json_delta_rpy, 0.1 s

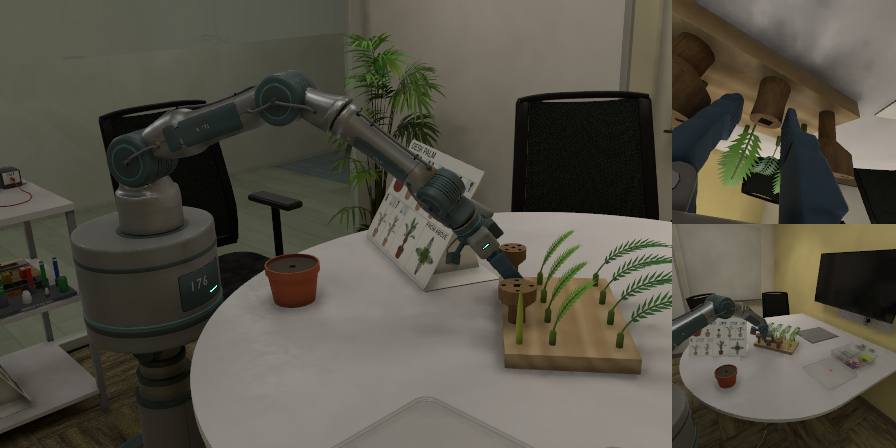R 871 151 73, 53 32 -79, -52 85 0, 50. Base. Camera 1189 -1202 652, -45 84 -31, 89 46 -5

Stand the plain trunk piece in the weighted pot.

{"arm": {"position": {"x": 0.4, "y": -0.9, "z": -1.2}, "rotation": {"roll": 0.4, "pitch": 0.2, "yaw": 0.0}, "grip": 0.11}}
